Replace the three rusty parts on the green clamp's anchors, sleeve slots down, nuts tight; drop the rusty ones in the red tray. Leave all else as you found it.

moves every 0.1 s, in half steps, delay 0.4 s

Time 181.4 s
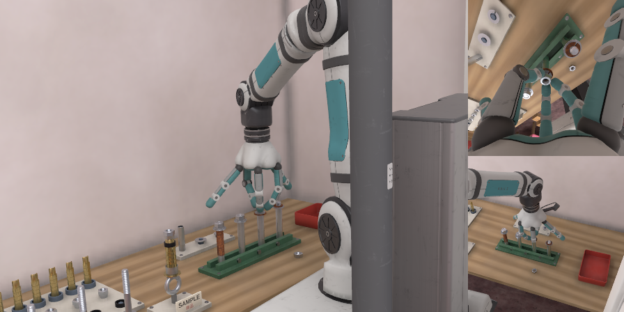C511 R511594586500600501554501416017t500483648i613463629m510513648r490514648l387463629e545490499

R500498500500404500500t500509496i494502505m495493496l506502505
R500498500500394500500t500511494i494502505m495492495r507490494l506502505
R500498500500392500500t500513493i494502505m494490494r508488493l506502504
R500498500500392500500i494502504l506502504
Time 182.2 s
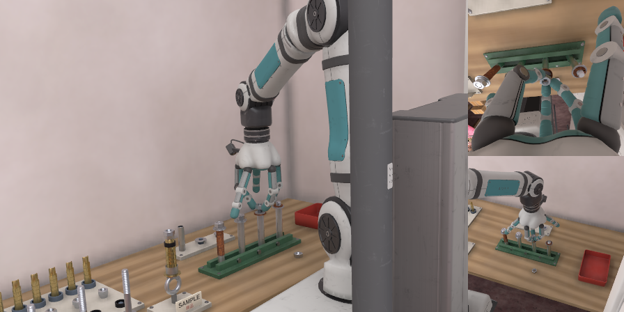C511 R511595586500600500599500483014t500484646i603466638m508512646r491513647l398467638e545491500

R502498499500394500500l504501502
R502498499500394500500i497501501
R503498498500392500500
R503498498500392500500i497501501l502501501
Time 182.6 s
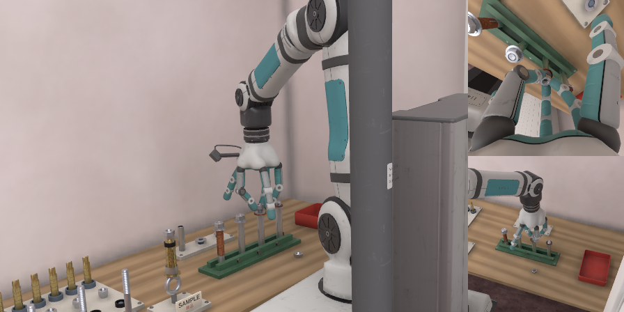C511 R510595586500600500581500559014t500484646i597468642m508512646r491513647l406469643e545491500

R503498498500392500500i497501501
R503498498499394498500
R503498498499394498500
R504498499500392500500
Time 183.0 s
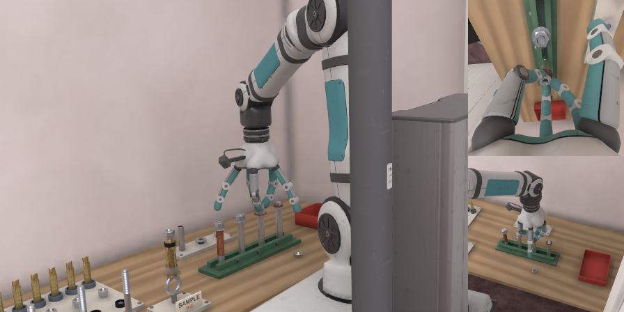C511 R510595586500600501514499599014t500484646i592470644m508512646r491513647l409470644e545490500

R503498500500392500500
R503498500500392500500
R503498500500392500500
R503498500502394499500
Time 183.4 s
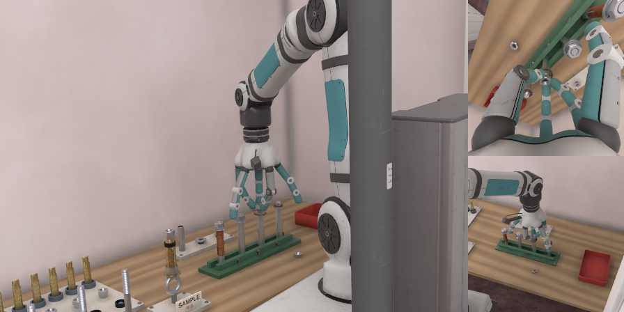C511 R510594586500600500439500579014t500484646i590471645m508512647r491513647l410471645e545490500

R503498500502394499500r507487492l501500500
R503498500500392500500
R503498500500392500500
R503498500500394500500
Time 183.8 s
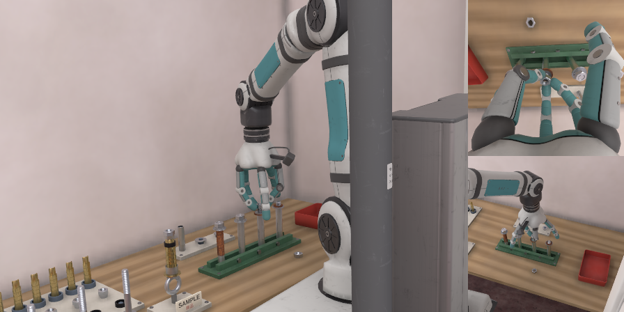C511 R510594586500600500401500510014t500484646i589471645m508512647r492513647l410471645e545490500

R501498502500394500500
R501498502500392500500
R501498502502392499500
R501498502502404499500
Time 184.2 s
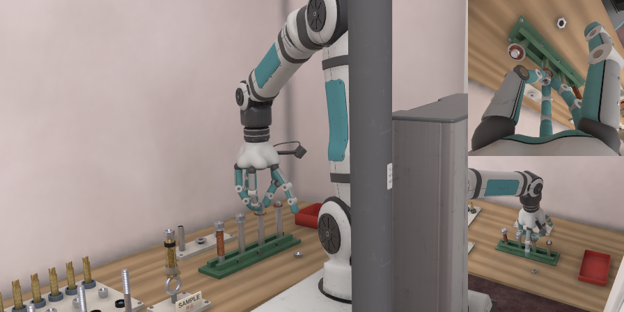C511 R510594586500600500424500436014t500484646i589471645m508512646r491513647l411471645e545490499

R500492500500442500500
R500484500
R502484499
R503488500t500508496i499500501m498494497r505490494
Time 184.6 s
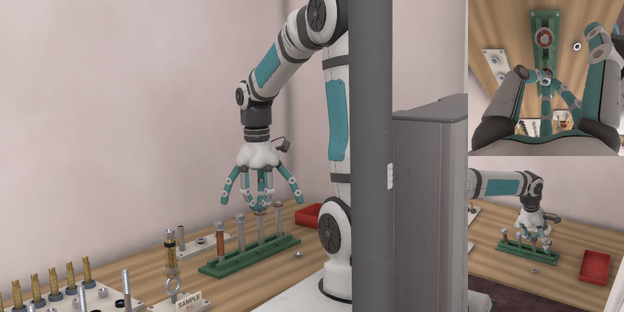C511 R511594586500600500493500400014t500484646i589471645m508512646r491513647l411471645e545490500

R503492500
R500494500
Rt499510495
hold
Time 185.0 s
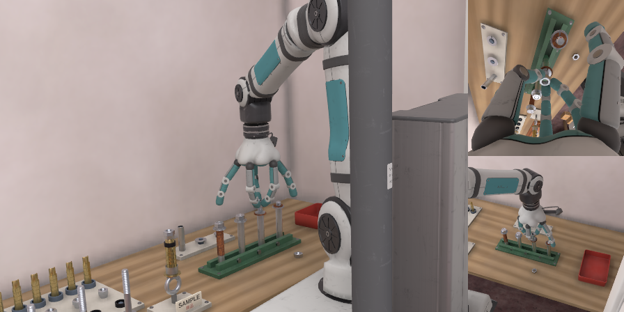C511 R510592586500600500519500402014t500484646i589471645m508511646r491512647l411471645e545490499

hold
R507500490501522502500
R512500479501546502500
R514498475500574500500m497495497
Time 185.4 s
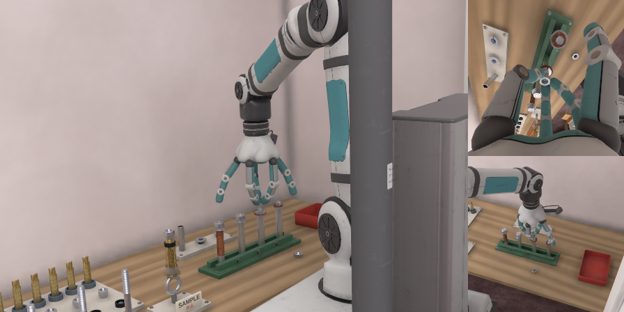C511 R510591586500600500518500402014t500483647i589471645m509511646r491512647l411471645e545490498

R514498475498596501500t499512493m496494496r506489493
R514498475498606501500t499513493m495493496
R514498472500608500500t499514492m495492495r507488492
R514500472500608500500t499513492
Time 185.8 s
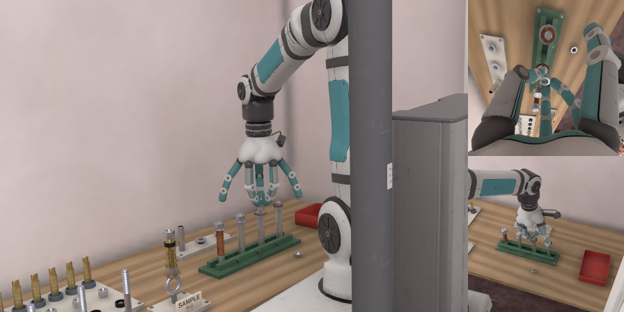C511 R512591583500600501495501400014t500483647i589471646m509511646r491512647l411471645e546490496

R515500474500608500500t499513492
R514500475498608501500
R514498475498608501500
R515498474497608500500
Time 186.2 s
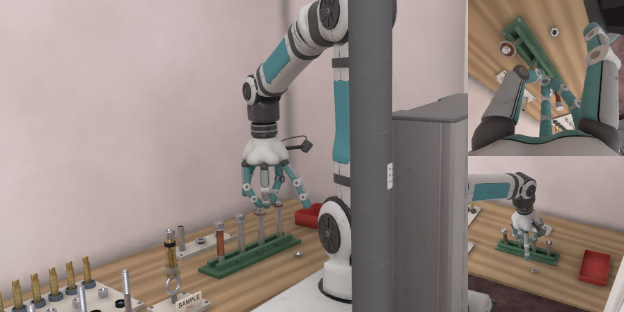C511 R515591578500600501426500433014t500484646i589471646m508511646r491512647l411471645e549490490

R515500474499608498500
R513508473500600500500
R512522476500584500500
R508550484498550501500
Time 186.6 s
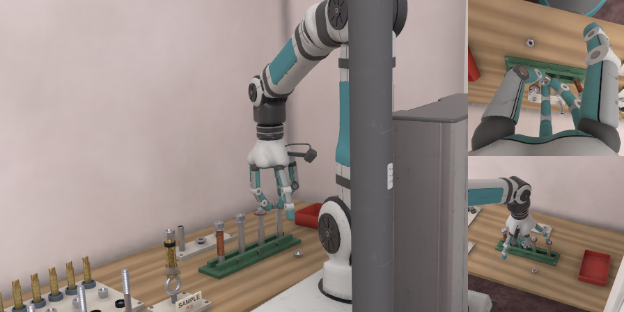C511 R518591572500600500400499508014t500484646i589471646m508511646r491512647l411471645e551490484

R505576494
R503590498t499511495m497494497r506489494
R502590499502500499500t499512494m496493496r507488493
R500576500t499513493
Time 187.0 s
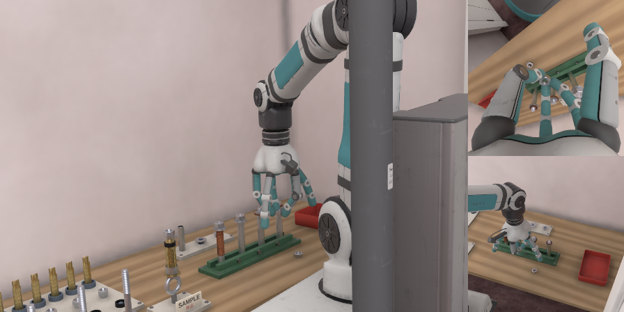C511 R520594567500600501427500568014t500484646i589471646m508511646r491512647l411471645e553491479

R500558500t499514492
R501536502t499514492
R503520500t499510495m497494497r505491495
R502508499t500503498m499498499r502497498
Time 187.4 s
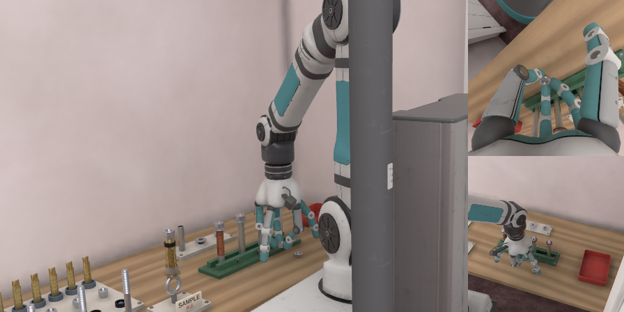C511 R521613566500600500429500571014t500484646i589471646m508511646r491512647l411471645e549490488

R500504500t500499500m501500500r500500499
R500502500500498500500m500501500r500501500
Rt500499500m501501500r499501500
Rr499501500
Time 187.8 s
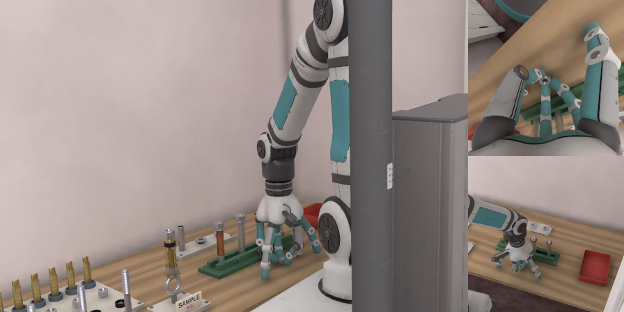C511 R521621566500600500429500571014t500484646i589471646m508511646r491512647l411471645e547490495

Rt500497499m502503499r498503500
Rt500494500i508497496m504506500r495507500l492497496
Rt500493500i513496492r495507500l485495491
Rt500496500i517495489r495507500l484495490
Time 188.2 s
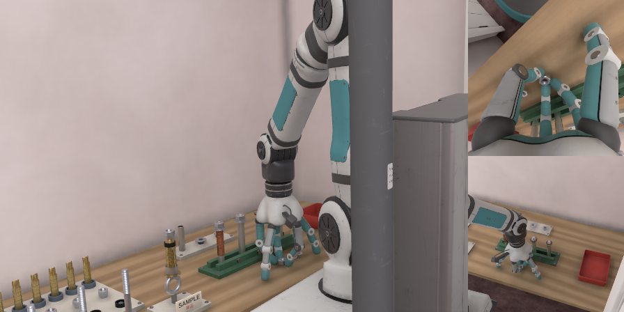C511 R521621566500600500429500570017t500482647i589471646m509512647r490513647l411471645e547490495

R501498502t500497500i515496490m502503500l486496490
R501488502i510497492m502503500r500501500l490497493
R500472500t500500501i507498494r501499500l493498494
R502446499t500502500i503499497l496499496
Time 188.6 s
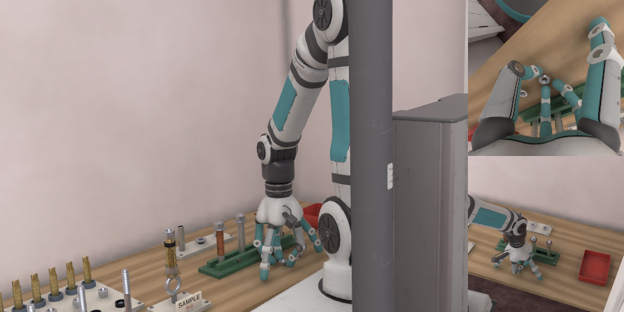C511 R521621566500600500429500570029t500476646i597468641m512517646r486518646l402468640e547490495

R502422499t500502500i502499498r501499500l498499498
R502408499
R500406500
R490422500498502501500m500499500
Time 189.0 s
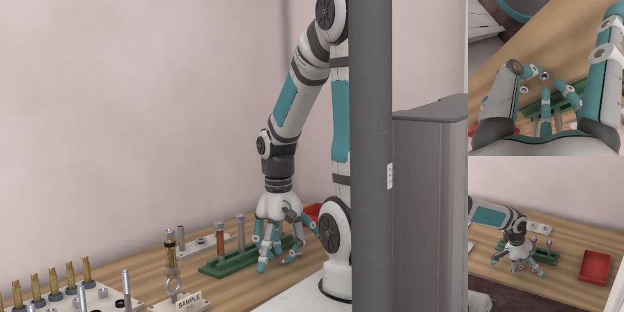C511 R521617566500600500429500570034t500474647i608465634m514520646r485520646l390464631e548490493

R479442498498510501500i506498494
R472464498500540500500
R469482498500574500500i504499496
R469492498498590501500i504499496
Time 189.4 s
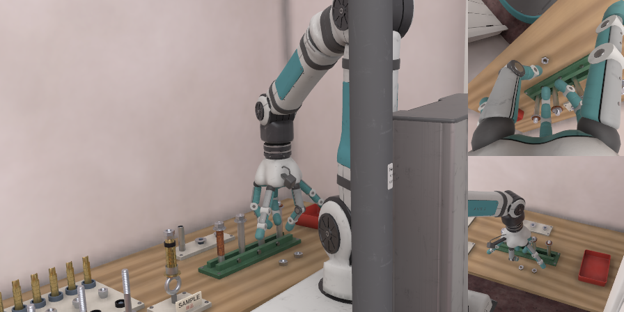C511 R520598566500600501429499570032t500476646i608465634m515520646r486520646l388463629e552490481

R470498497498594501500
R472500498498594501500i504499496
R472500498500594500500
R472498498500594500500
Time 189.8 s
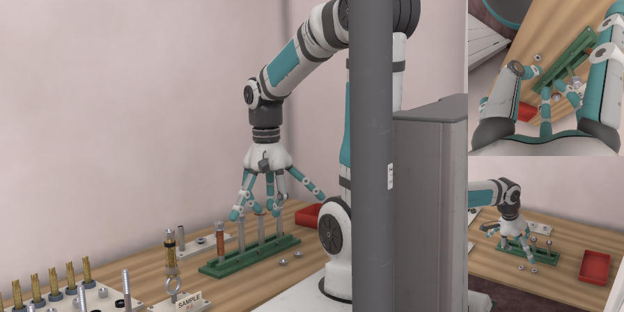C511 R514591565500600501460499592032t500476646i609465633m515519646r486520646l388463629e554491479

R472498498501594502500
R473500497500594503500
R472500496500594503500
R470500497500596500500
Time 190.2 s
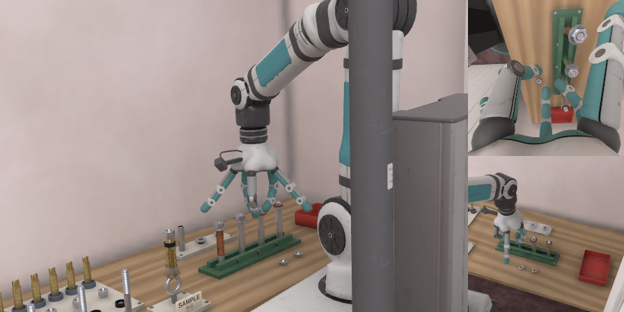C511 R507591565501600500529500596032t500476646i609465633m515519646r486520646l388463629e553490482

R472498498500596500500
R472498498500594500500
R472500496501594502500
R472500496501594502500
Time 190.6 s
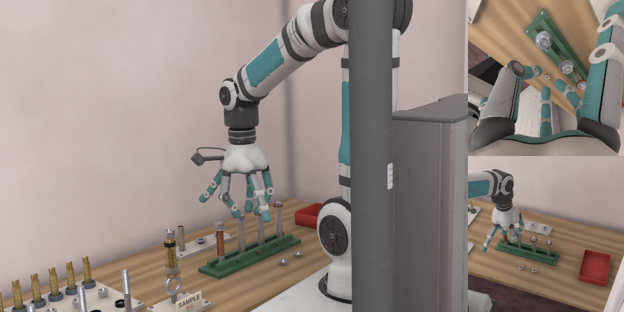C511 R501591564500600500584500554032t500476646i609465633m515519646r486520646l388463629e552490484

R472498498498590501500
R472498498498584501500
R476500498500560500500
R483500497501528502500
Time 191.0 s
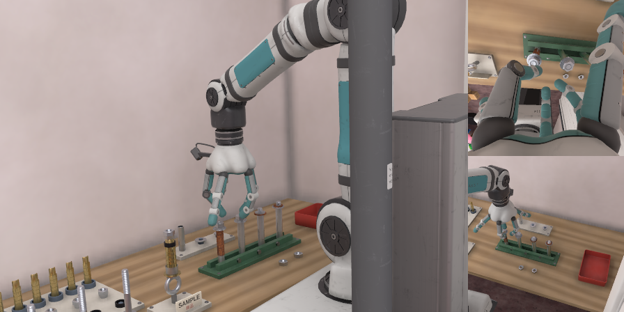C511 R495591563500600501599500486032t500476646i609465633m515519646r486520646l388463629e551490487

R489498498501508502500
R494498499500502500500
hold
hold
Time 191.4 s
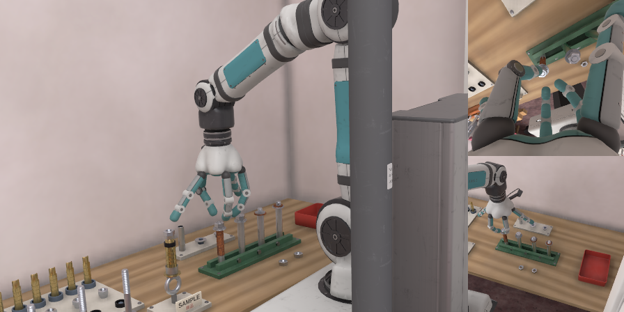C511 R489591563500600500580500441032t500476646i609465633m515519646r486520646l388463629e549490490

hold
hold
R500512500
R500522500
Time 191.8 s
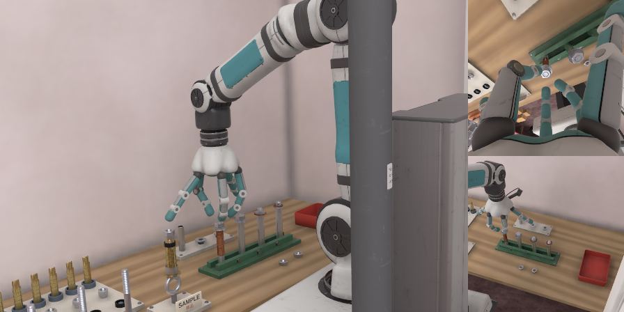C511 R487591563500600500578500437032t500476646i609465633m515519646r486520646l388463629e548490491

R501524502
R503520500
R503512500
hold
hold
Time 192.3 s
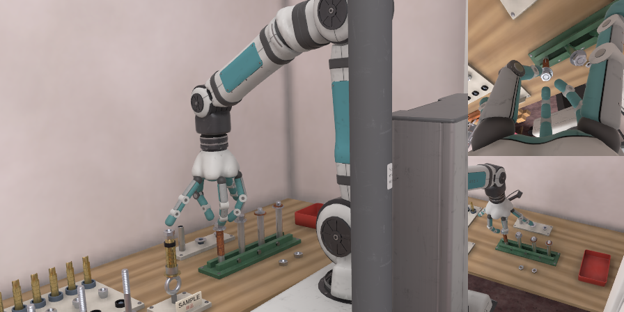C511 R487594563500600500578500437032t500476646i609465633m515519646r486520646l388463629e547490492

Rt500501500m499499500r501499500
Rt500505500m497497500r503497500
Rr503496500
Rt500505500m497497500
Rt500505500m497496500r503496500
Rt500505500r503496500
